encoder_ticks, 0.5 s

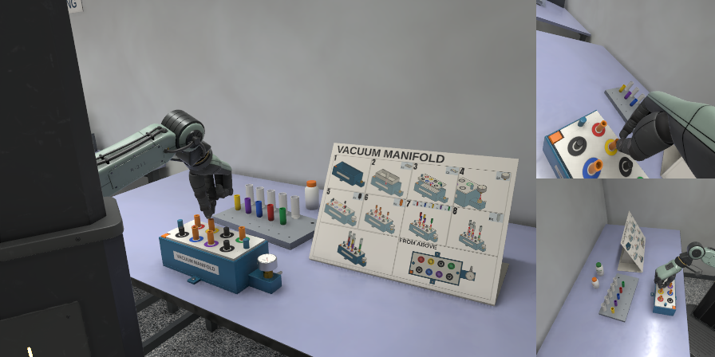R joints 71 -10 115 21 -72 -31, 295 -356 144, 5 -1 -100, 76 -65 4, 0, tips 20 45 149, 22 66 151, 8 52 89, -14 48 79. Torso joints 806. Base. Camera -722 -107 545, 88 -35 -31, -39 -92 -6
2858,1933,3361,2286,1233,1699,0,20,45,149,22,66,151,8,52,89,-14,48,79,806,0,0,2048

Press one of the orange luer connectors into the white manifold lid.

2863,1926,3355,2304,1254,1664,1,21,56,147,24,55,148,8,52,85,-14,48,76,806,0,0,2048
